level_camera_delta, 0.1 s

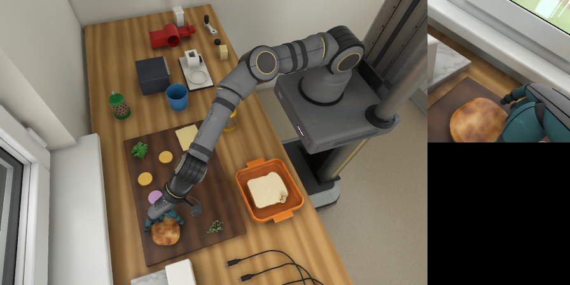R -140 771 206, 8 96 -28, -97 0 -26, 60, tips 12 -10 103, 13 89 104, 5 37 63. Base. Camera 800, 0 85 53, 100 0 0

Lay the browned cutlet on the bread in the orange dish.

R500505499500500500500t500500500i500500500m500500500 B500500500
